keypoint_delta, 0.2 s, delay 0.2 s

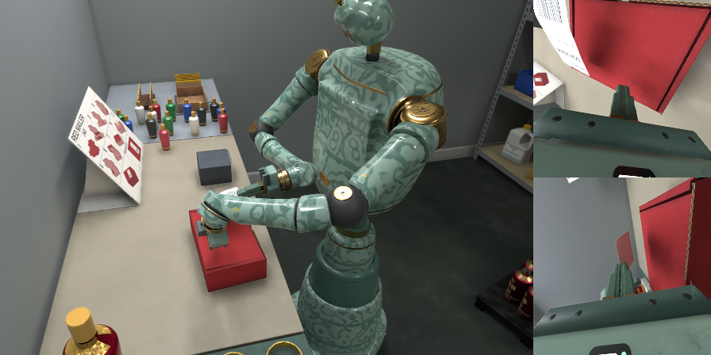R -74 702 960, -94 16 -30, 16 99 4, 0. L -145 740 806, -16 86 48, 28 50 -82, 0. Base. Camera 875, 0 56 83, 100 -1 0

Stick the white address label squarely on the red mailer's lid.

R503500467501501498501501498 L500500500501502497499498504 B500500500
